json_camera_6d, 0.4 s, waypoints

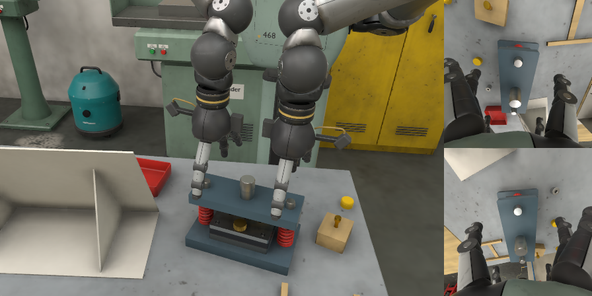R -20 43 768, -2 84 54, 35 -50 80, 126, tips 0 -75 145, 23 102 130, 0 74 147, -23 102 129. L 120 72 726, -2 85 53, -34 49 -80, 126, tips 0 75 145, 23 -99 132, 0 -74 147, -23 -102 129. Base. Camera 610, 2 -85 -53
{"right": {"position": [-0.020, 0.043, 0.768], "rotation": [-0.937, -0.206, 0.281, 0.348, -0.495, 0.796], "gripper": 0.126, "thumb": [0.000, -0.075, 0.145], "index": [0.023, 0.102, 0.130], "middle": [0.000, 0.074, 0.147], "ring": [-0.023, 0.102, 0.129]}, "left": {"position": [0.120, 0.072, 0.726], "rotation": [0.939, 0.202, -0.278, -0.343, 0.493, -0.799], "gripper": 0.126, "thumb": [0.000, 0.075, 0.145], "index": [0.023, -0.099, 0.132], "middle": [0.000, -0.074, 0.147], "ring": [-0.023, -0.102, 0.129]}, "base": [0.000, 0.000, 0.000]}

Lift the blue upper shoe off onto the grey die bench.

{"right": {"position": [-0.021, 0.065, 0.782], "rotation": [-0.937, -0.206, 0.282, 0.348, -0.496, 0.795], "gripper": 0.104, "thumb": [0.000, -0.061, 0.145], "index": [0.023, 0.103, 0.130], "middle": [0.000, 0.059, 0.147], "ring": [-0.023, 0.102, 0.129]}, "left": {"position": [0.120, 0.095, 0.740], "rotation": [0.939, 0.202, -0.278, -0.343, 0.493, -0.800], "gripper": 0.104, "thumb": [0.000, 0.061, 0.146], "index": [0.023, -0.102, 0.129], "middle": [0.000, -0.059, 0.147], "ring": [-0.023, -0.102, 0.130]}, "base": [0.000, 0.000, 0.000]}
